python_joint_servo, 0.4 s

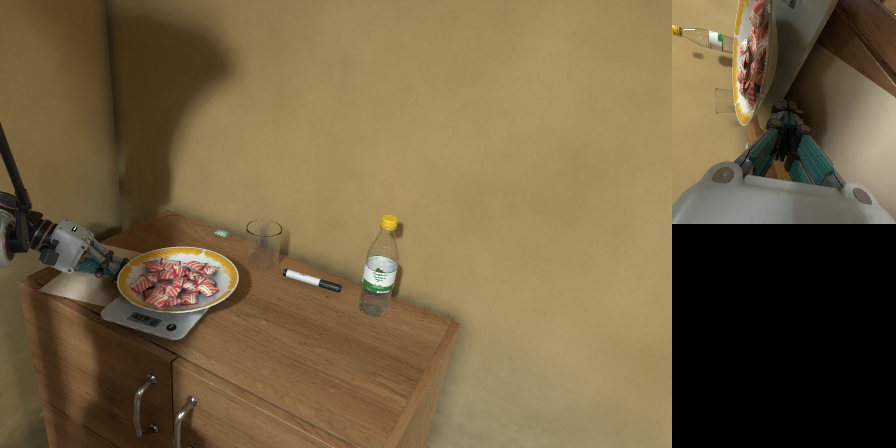R joints 1 79 153 -61 98 4, 676 -232 18, -16 -86 -48, 8 48 -87, 0. Torso joints 200. Camera -305 -297 659, 83 -32 -46, -30 -95 12
arm.servo_j([0.023, 1.383, 2.673, -1.059, 1.705, 0.074])
arm.gripper.move(0.000)
torso.move(0.200)

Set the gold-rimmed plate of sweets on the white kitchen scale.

arm.servo_j([0.018, 1.388, 2.668, -1.058, 1.710, 0.076])
